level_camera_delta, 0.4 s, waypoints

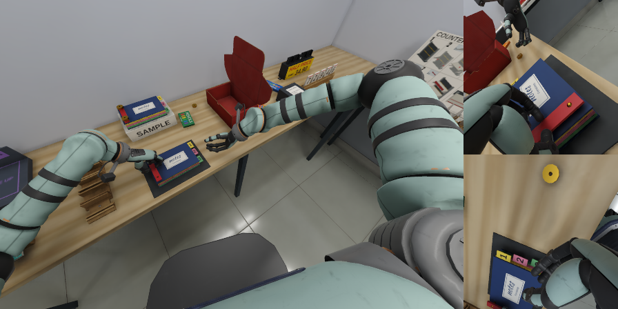R -69 451 357, -99 11 -10, 11 99 1, 18, tips 13 24 105, 18 54 106, 4 54 106. L -264 503 275, 1 100 -7, -80 -3 -60, 6, tips 15 -25 91, 15 -51 92, 5 -37 55. Base. Camera 544, 3 82 56, 100 -4 0

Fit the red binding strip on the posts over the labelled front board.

R500500500500500500501t500500500i500500500m500499500 L500505500500500500494t501496498i501503498m500500501 B500500500
